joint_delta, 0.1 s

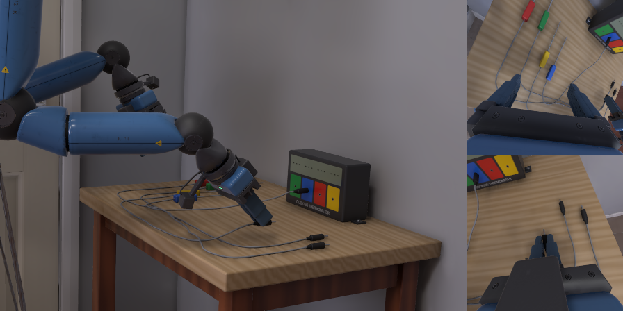R joints 25 -12 103 19 -52 -29, 484 -344 43, 68 -4 -73, -5 -100 1, 10. L joints -25 -6 118 2 -85 -139, 451 34 123, 41 -22 -88, 20 -92 33, 94. Torso joints 794. Base. Camera -309 -1465 384, 54 83 -16, 84 -54 5

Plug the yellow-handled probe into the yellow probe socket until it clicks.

R438547482448487581490 L500500499500500500500 B500500500
